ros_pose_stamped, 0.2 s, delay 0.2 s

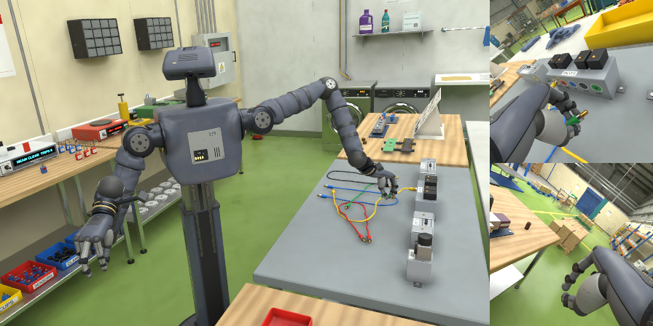R 492 -408 244, 32 -14 -94, 81 -47 35, 19, tips 11 23 124, 20 37 119, 4 78 125, -10 41 60, -22 40 54. L 262 706 84, 15 14 -98, 2 -99 -14, 10, tips 14 -34 124, 24 -60 125, 6 -59 125, -10 -42 56, -22 -42 51. Base. Camera 1407 -352 778, -88 34 -33, 38 92 -8
right_pose: {position: {x: 0.4924, y: -0.4084, z: 0.2441}, orientation: {x: 0.851, y: 0.493, z: 0.107, w: 0.145}}
right_gripper: {position: 0.0192}
right_thumb: {thumb_x: 0.0114, thumb_y: 0.0233, thumb_z: 0.1236}
right_index: {index_x: 0.0200, index_y: 0.0368, index_z: 0.1190}
right_middle: {middle_x: 0.0036, middle_y: 0.0782, middle_z: 0.1255}
right_ring: {ring_x: -0.0098, ring_y: 0.0412, ring_z: 0.0598}
right_little: {little_x: -0.0216, little_y: 0.0402, little_z: 0.0543}
left_pose: {position: {x: 0.2620, y: 0.7062, z: 0.0836}, orientation: {x: -0.995, y: -0.004, z: -0.076, w: 0.068}}
left_gripper: {position: 0.0102}
left_thumb: {thumb_x: 0.0140, thumb_y: -0.0340, thumb_z: 0.1238}
left_index: {index_x: 0.0240, index_y: -0.0597, index_z: 0.1246}
left_middle: {middle_x: 0.0057, middle_y: -0.0586, middle_z: 0.1250}
left_ring: {ring_x: -0.0101, ring_y: -0.0425, ring_z: 0.0560}
left_little: {little_x: -0.0219, little_y: -0.0417, little_z: 0.0513}
base: {forward: 0.0000, left: 0.0000, turn_left: 0.000}

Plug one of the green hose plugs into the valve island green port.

right_pose: {position: {x: 0.4923, y: -0.4082, z: 0.2441}, orientation: {x: 0.851, y: 0.493, z: 0.107, w: 0.145}}
right_gripper: {position: 0.0188}
right_thumb: {thumb_x: 0.0114, thumb_y: 0.0234, thumb_z: 0.1236}
right_index: {index_x: 0.0200, index_y: 0.0376, index_z: 0.1191}
right_ring: {ring_x: -0.0098, ring_y: 0.0411, ring_z: 0.0598}
right_little: {little_x: -0.0210, little_y: 0.0402, little_z: 0.0538}
left_pose: {position: {x: 0.2620, y: 0.7100, z: 0.0842}, orientation: {x: -0.967, y: -0.205, z: -0.131, w: 0.075}}
left_gripper: {position: 0.0000}
left_thumb: {thumb_x: 0.0199, thumb_y: -0.0600, thumb_z: 0.1128}
left_index: {index_x: 0.0211, index_y: -0.0479, index_z: 0.1203}
left_middle: {middle_x: 0.0058, middle_y: -0.0446, middle_z: 0.1181}
left_ring: {ring_x: -0.0106, ring_y: -0.0420, ring_z: 0.0564}
left_little: {little_x: -0.0212, little_y: -0.0408, little_z: 0.0521}
base: {forward: -0.0003, left: 0.0000, turn_left: 0.000}
